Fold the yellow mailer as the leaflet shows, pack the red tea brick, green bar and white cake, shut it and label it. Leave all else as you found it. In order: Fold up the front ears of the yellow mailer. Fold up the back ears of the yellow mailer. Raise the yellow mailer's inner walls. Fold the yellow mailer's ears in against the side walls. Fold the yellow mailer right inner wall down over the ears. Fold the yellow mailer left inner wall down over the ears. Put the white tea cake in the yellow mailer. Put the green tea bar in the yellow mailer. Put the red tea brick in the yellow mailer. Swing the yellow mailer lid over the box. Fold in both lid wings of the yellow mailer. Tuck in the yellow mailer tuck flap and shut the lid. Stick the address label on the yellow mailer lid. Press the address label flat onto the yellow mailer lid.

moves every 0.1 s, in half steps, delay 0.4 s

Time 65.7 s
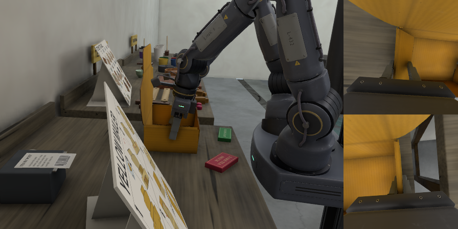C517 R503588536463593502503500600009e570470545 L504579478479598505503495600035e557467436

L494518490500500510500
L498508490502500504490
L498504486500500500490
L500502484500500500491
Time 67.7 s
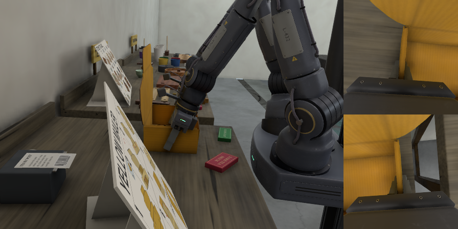C517 R503588536463593502503500600009e570470544 L501588475463593501503500600009e558467450

R492520502500498514500 L490516498500500512500
hold
L492518498500500508500
hold
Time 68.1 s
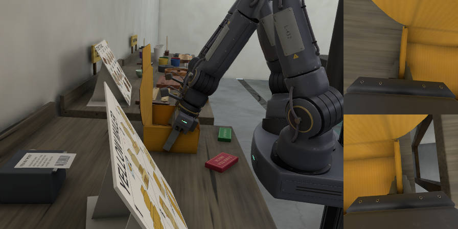C517 R503588536458591502504500600009e570470541 L500588475457590502503500600010e560467456

hold
R496530502 L494530498
R496540502 L494538498
R496542502 L494542498
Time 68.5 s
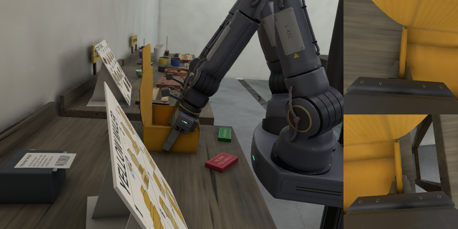C517 R502588536456590502504500600009e570470540 L500588475456590502503500600010e561467458

R496544502500498508504 L494544498498500504504
R494502498500500500500 L494504498500500498500
R494504500
hold
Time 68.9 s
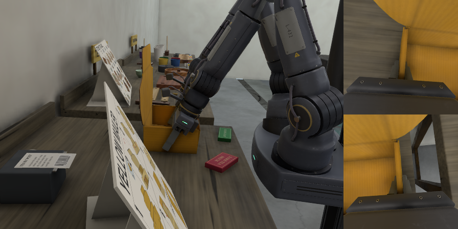C517 R502588536456590501504500600009e569470540 L499588475454589503503499600010e561468461

hold
hold
R502504502500500504521 L498504500502500504521
hold
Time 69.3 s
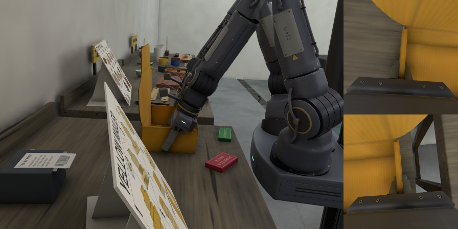C517 R501588536458591501503500600010e570470541 L499588474457590502503499600010e560468456

L498504500
hold
hold
hold
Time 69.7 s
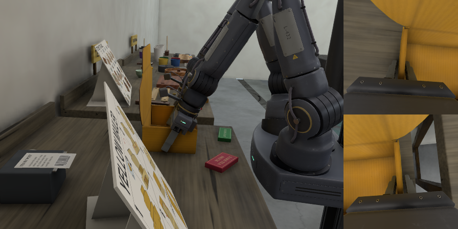C517 R501588536458591501503501600030e570470542 L499588475457590503503499600030e560467456

hold
hold
R512472502502500508500 L510470498498500508500
R524436502502498514500 L522436496498500512500
R540408498500498514500 L532414494
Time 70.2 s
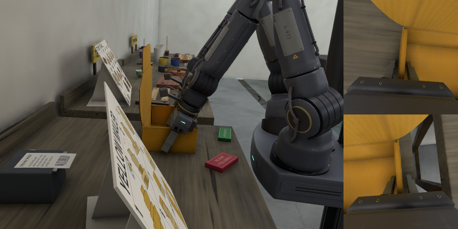C517 R501588536457590501504500600030e570470541 L499588475456590503503498600031e560467456

R550406498500498506540 L534412486498500506540
R554430506502492496540 L520426474500502504540
R556454518506484492540 L500438460500504502540
R558482528508476488540 L476450440500504502540
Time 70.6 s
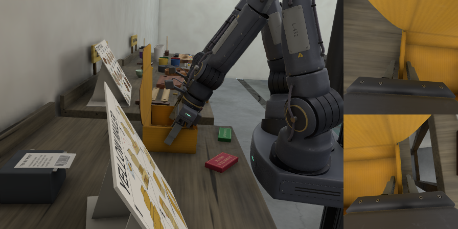C517 R505579536452588502503500600030e577467541 L502579474452588502503499600031e567464453

R560500532508470484536 L460458426500504504540
R562516532508468482500 L448466416500506504540
R558522526508468484500 L442468416500506506529
R540518514506478490500 L436470418500506506500
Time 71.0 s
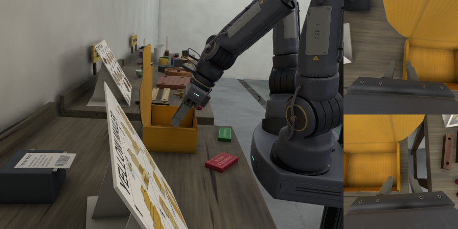C517 R516566538454589500495497600053e597462553 L504564468450587503505499600034e578461431

L434474430500508506500
L422478444500508504500
L414484462500508504500
L404494482498508506500
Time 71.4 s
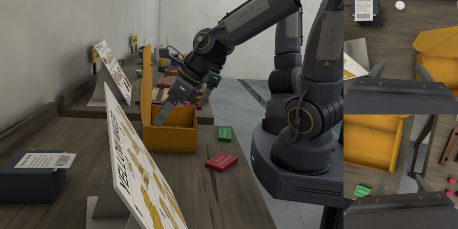C517 R528569544466594496472494596081e605463562 L493557450448585506509499600085e582463419

L400506496500506506500
L402518508500506506500
L402528516500508506500
L404536522500508506500
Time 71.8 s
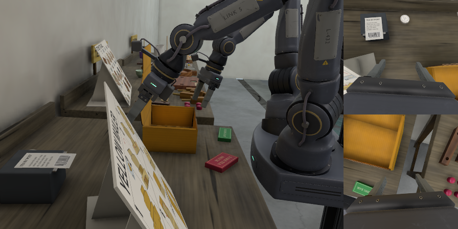C517 R529569544466594496471494595081e605463563 L475553440446584509514498599085e575464421

L404542524500506506500
L404542526500508506500
L404542526500508506500
L406542524500506506500
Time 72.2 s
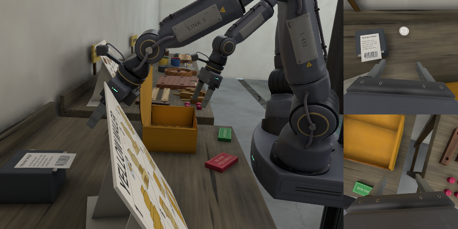C517 R529569544466594496471494595081e605463563 L453557441443582512519499598085e557469427

L408540526502506506500
L412538526502508506500
L420536522500506504500
L448524516500504504500
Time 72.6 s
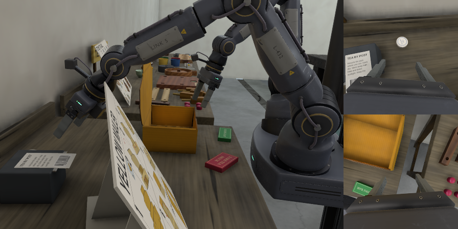C517 R529569544466594496471494595081e606463563 L432567446441580515524500597085e538481430

L474512512
L494500504
hold
hold
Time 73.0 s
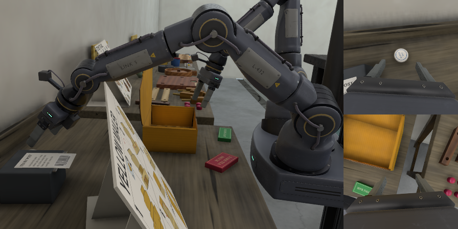C517 R529569544466594496471494595081e606463563 L414575451440578518528500596085e523496432

hold
hold
hold
hold
L502496498
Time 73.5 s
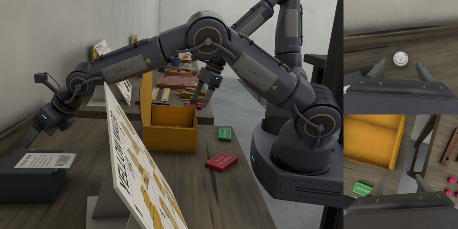C517 R529569544466594496471494595081e606463563 L412576451439577519529500596085e520500433

hold
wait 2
L488524504498500498500
L476546506498500496500
L474552508
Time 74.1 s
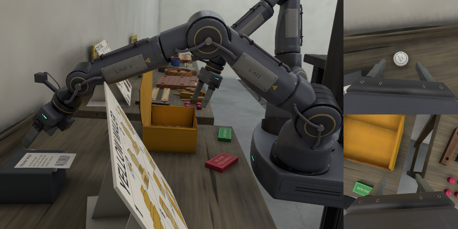C517 R529569544466594496471494595081e606463563 L412576451439577518529500596085e520500433

L478540506500500498500
R502498500 L482530506
L486524504
L492512502
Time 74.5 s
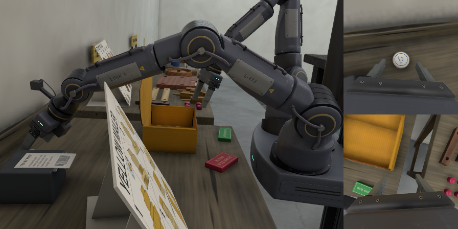C517 R529570544466594496471494595081e606463563 L409582452441579518529500596085e517505435

hold
hold
L502498500500500500469
hold
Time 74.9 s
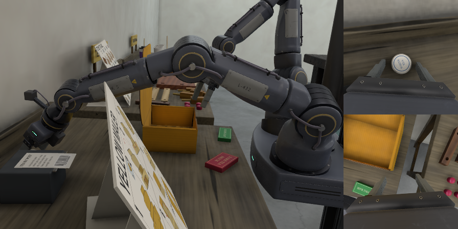C517 R529569544466594496471494595081e606463563 L405589453442579518529500596085e513514436

hold
hold
hold
hold
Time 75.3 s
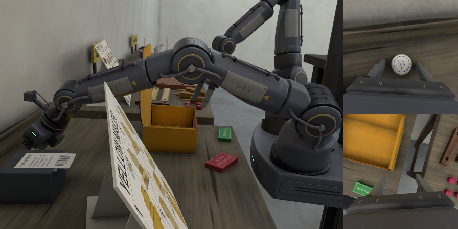C517 R529569544466594496471494595081e606463563 L405589453441579518529500596085e513515437

hold
L502498502500500500496
hold
hold
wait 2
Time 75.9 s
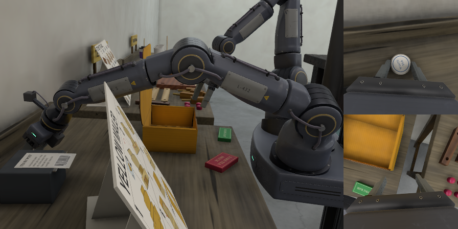C517 R529569544466594496471494595081e606463563 L405589453441579518529500596057e513515437

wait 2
L510474498500502500505
L522452496
L548446494500502502500
L576460490500504500500
L596466488500504500500
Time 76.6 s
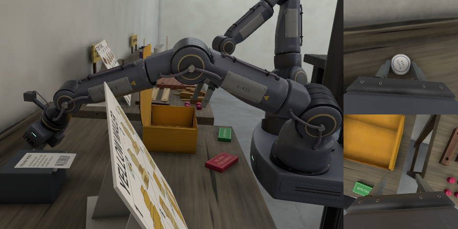C517 R529569544466594496471494595081e606463563 L405589453442579518529500596057e513516437

L604472486500504500500
L608474485500506498500
L608474485500506498500
L608474485500506500500
